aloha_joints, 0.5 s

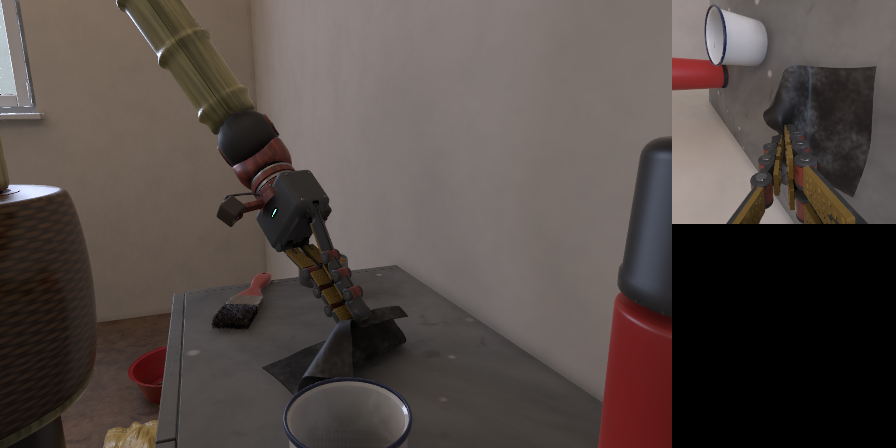R joints 66 -5 89 64 -99 31 43, 149 -618 68, -25 -69 -68, 23 64 -73, 2. Torso joints 246. Camera -284 -832 272, 86 46 -21, 47 -88 -3
[1.154, -0.089, 1.551, 1.109, -1.724, 0.543, 0.750, 0.02, 0.246]

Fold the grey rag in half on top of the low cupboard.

[1.057, -0.127, 1.685, 1.104, -1.921, 0.742, 1.028, 0.03, 0.246]
